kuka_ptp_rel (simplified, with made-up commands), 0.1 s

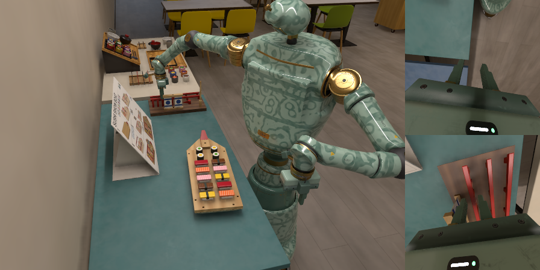R joints 76 94 -136 48 -49 57 -53, 109 -776 855, -1 0 -100, -51 -86 0, 26. L joints 49 60 -49 121 115 -124 -33, 389 300 977, 0 1 -100, -79 61 0, 39. Torso joints 377. Base. Camera 1088 577 1713, -58 -58 -57, -72 70 1

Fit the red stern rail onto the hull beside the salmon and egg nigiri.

R: PTP_REL {A1 -3.10, A2 -2.94, A3 -3.24, A4 -2.20, A5 9.15, A6 -0.74, A7 -3.81}
